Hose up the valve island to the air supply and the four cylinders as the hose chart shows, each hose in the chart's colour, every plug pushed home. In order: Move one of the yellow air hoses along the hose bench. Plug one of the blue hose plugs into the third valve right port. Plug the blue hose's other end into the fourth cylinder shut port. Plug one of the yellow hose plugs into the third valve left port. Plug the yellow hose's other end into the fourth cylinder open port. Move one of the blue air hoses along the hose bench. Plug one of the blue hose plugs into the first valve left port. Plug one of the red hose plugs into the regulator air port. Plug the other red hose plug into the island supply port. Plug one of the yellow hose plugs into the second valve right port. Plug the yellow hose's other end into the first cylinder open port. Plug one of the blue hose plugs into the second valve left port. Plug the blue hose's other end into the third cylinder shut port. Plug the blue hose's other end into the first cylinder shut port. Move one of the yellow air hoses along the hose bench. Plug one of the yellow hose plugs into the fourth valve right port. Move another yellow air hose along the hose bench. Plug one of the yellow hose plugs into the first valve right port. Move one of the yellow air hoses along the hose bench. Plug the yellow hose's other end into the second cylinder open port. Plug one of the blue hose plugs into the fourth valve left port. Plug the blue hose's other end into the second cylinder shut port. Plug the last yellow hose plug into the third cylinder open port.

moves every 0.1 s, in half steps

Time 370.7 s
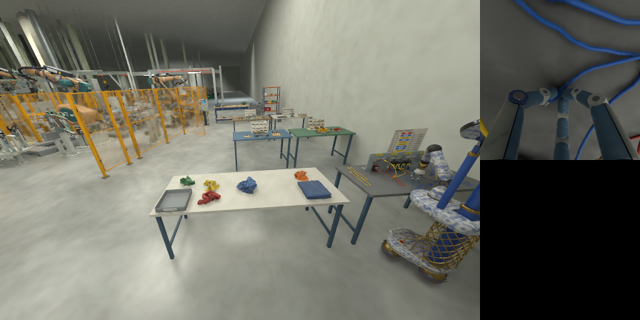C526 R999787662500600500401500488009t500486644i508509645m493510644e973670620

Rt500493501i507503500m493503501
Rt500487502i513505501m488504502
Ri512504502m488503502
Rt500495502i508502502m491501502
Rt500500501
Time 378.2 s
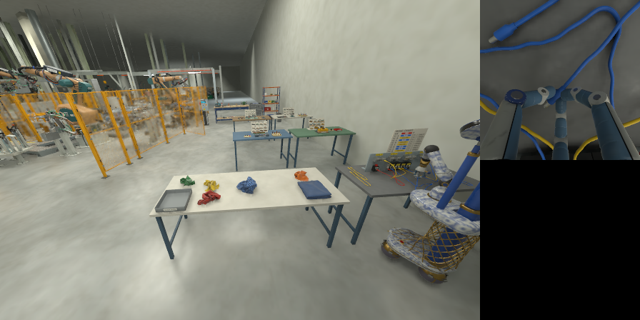C526 R999779663500600500415500553006t500483644i507505641m494505641e967671620

hold
hold
hold
Rt500522486i493486492m503483493
hold
hold
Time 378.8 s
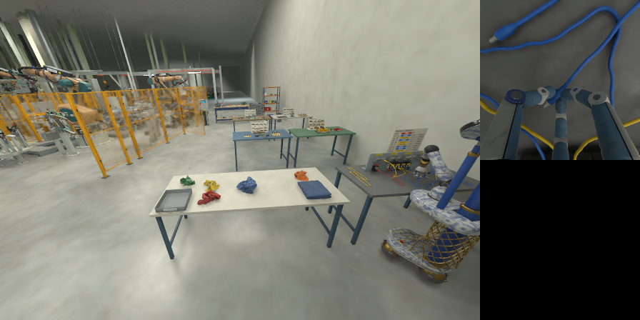C526 R999779663500600500415500553006t500483644i507505641m494505641e967671620

hold
Rt500521487i494486492m502483493
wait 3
Rt500522487i495486493m502484494
hold
hold
R497494503500498500500
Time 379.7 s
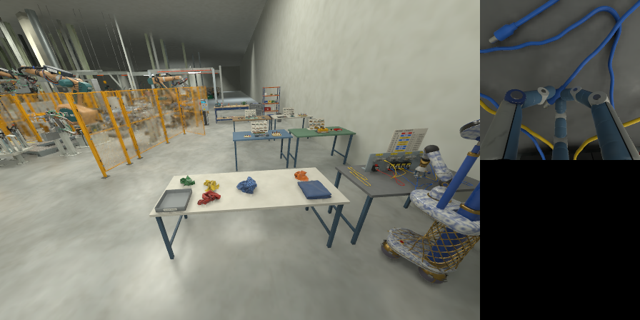C526 R999780663500600500415500553006t500483644i508505641m494505642e967671620

R495488509501494498500
R489482522503486500500t500522486i496485493m501484494
R481478540504476501500
R473474559506462500500e496502502
R465474573508452499500e495504506
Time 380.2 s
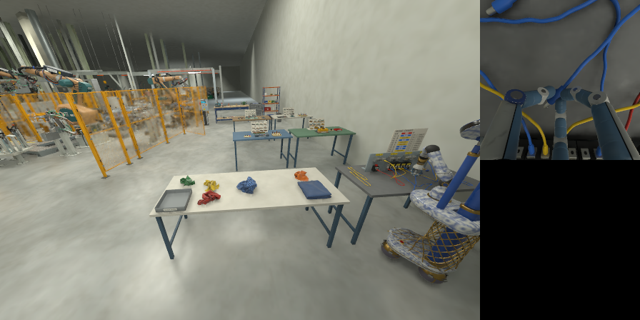C526 R999774671500600503407499536007t500483644i508505641m494505642e966671619

R459476584510446498500e499508510
R458480588510444498500e502512515
R462488583510448498500e503516521
R468496573508458497500e502518525
R477504563507470498500e502522525
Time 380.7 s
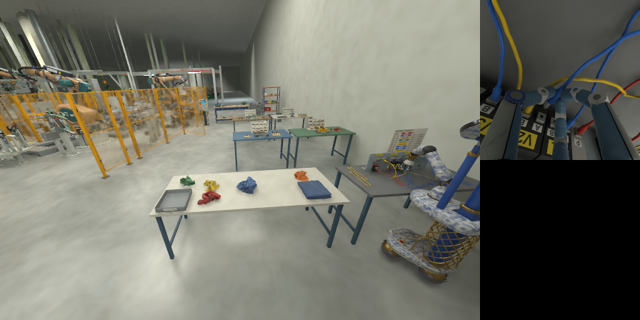C526 R999770694500600510401501489006t500483644i508505641m494505642e966675624

R485514548506480500500
R494518534504490498500
R496518523503496500500
R499514513
R501508508
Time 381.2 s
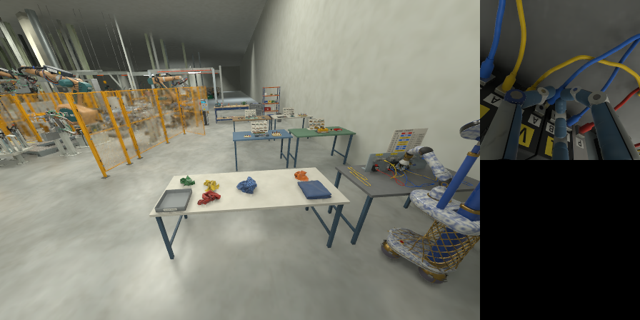C526 R999774703499599512402502479006t500483644i508505641m494505642e967680630

hold
hold
R500500500
hold
hold
R503500505500502500500
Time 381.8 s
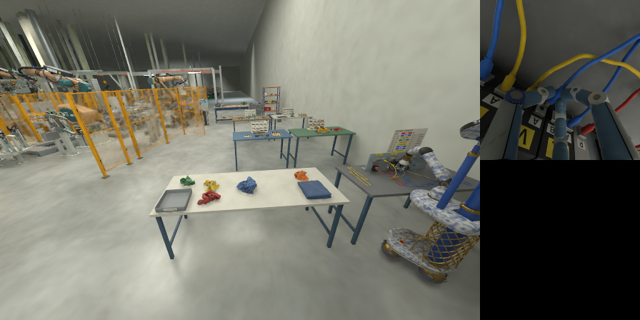C526 R999775704499599512402502479006t500483644i508505641m494505642e967680630

R505502510500504500500
R502504513t500523486i497485494m501485495
R498506511
R496508510
R498506509
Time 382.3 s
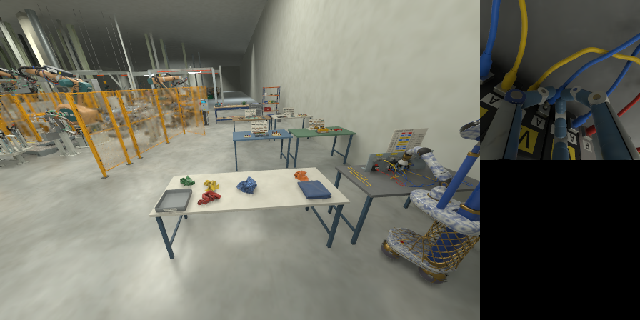C526 R999776707499599512402502481007t500483644i508505641m493505642e967683633

R499502507
R499500507t500523485
R500498506
R500496503503500500500
R500494503
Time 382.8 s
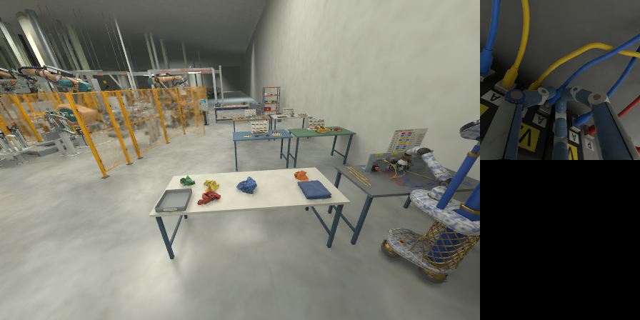C526 R999776708499599513402502481007t500484643i508505641m493505642e967683633

R499492504503500500500
R500492506503500500500
R502492504
R500494503503500500500
R500496503t500523485i496485493m502484493
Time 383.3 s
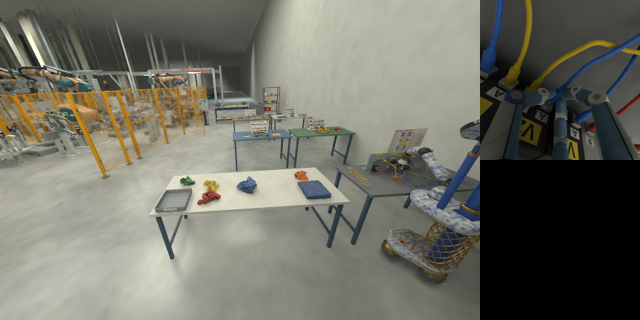C526 R999775709500599515402502481007t500484643i509505642m493506643e967683633

hold
hold
R500498503506500500500
R500498503511502502500
R500498503516504503500
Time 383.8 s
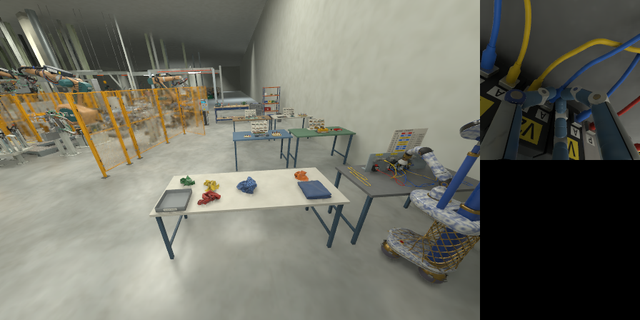C526 R999775709499598520402502482007t500484643i509505642m493506643e967681631

R500498503520504501500t500519492i482490487m518488485
R499498504516504500500
R499498507513502501500
R498500514
R498500517e495510509
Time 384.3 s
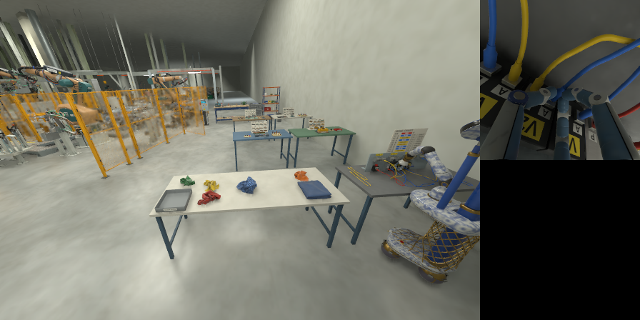C526 R999775710499595530401503485006t500486644i509507642m497508642e969678628

R497500519
R497500519
R498500514t500518489i481487485
hold
R498500506
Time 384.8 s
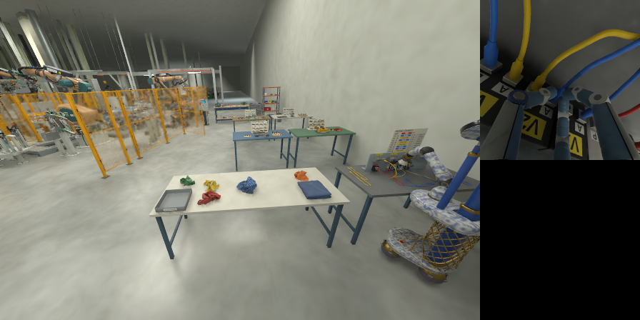C526 R999775711499595530401503485007t500486644i509507643m498508641e968679629

R498500499
R498500499
hold
Ri482488486
hold
Rt500513493i486490490m511490490
Rt500505498i495496497m504496497
Rt500499500i501500500m499500500
R498498499t500499500i501501500m499501500
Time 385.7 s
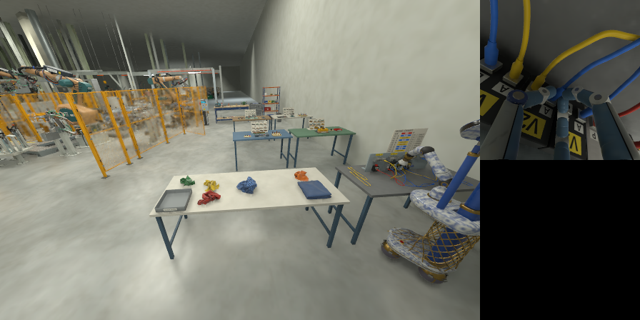C526 R999775711499595530401503485009t500484645i510508643m496508642e968678628

R500496497t500499500i501501500m498501500
R501490490t500499500i501501500m499501500
R502482483500502500500t500499499
R511474469499506502500t500499500i502501501m495502501
R521470457496512505500t500498501i505501502m491502503
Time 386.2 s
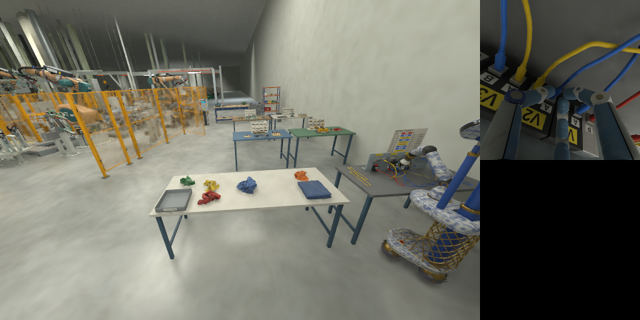C526 R999770706499595530401503488014t500482644i511509643m492510643e968675625

R540468445493524508500t500497502i506502503m490501504
R558468434494536510500t500497502i506502503m492501503e511474469
R573470428492546512500m495500502e513480476
R586472426488554514500m497500501
R597474422487562515500t500499500
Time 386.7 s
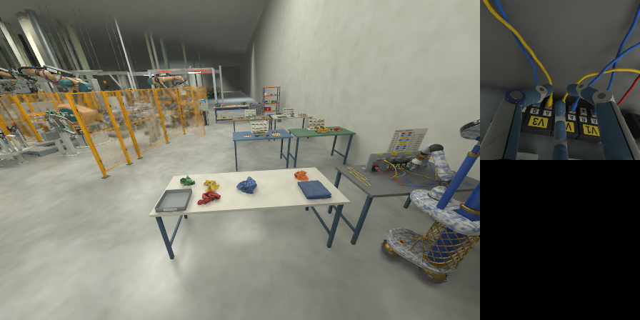C526 R999762687499597524405492529025t500479647i518511646m482511646e972668617

R599474422485564514500i501500500
R599474422487564512500e525506511
R600476425487566512500
R598482427486566509500m499500500
R600492425486564507500
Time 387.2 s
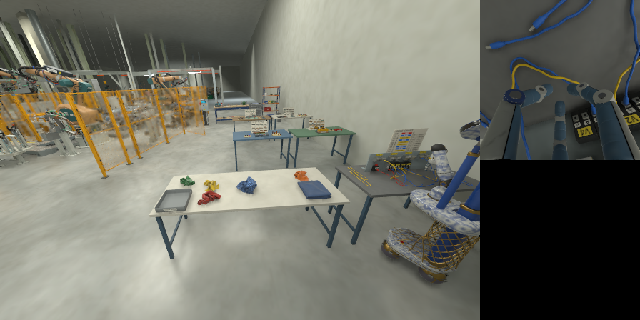C526 R999756666499599513440489579027t500478646i519511646m482510647e980669619

R596508427486564507500e542530540
R590526430488566505500e547538546
R579548439489562504500e548544545
R569566446490558502500e550552546
R555574458492550501500
